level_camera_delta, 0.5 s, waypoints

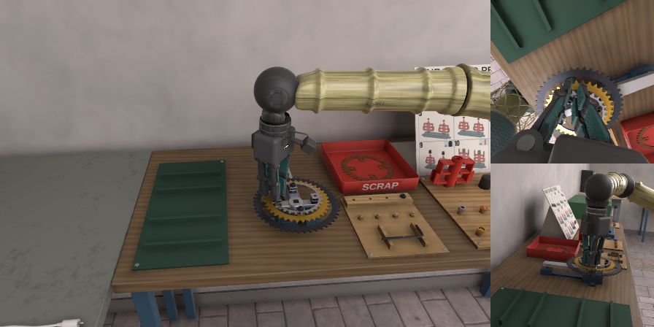R 53 464 610, -1 100 0, 61 1 79, 13. Camera 558, -1 55 84, 100 2 0

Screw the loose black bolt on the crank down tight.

R506501505500564500487
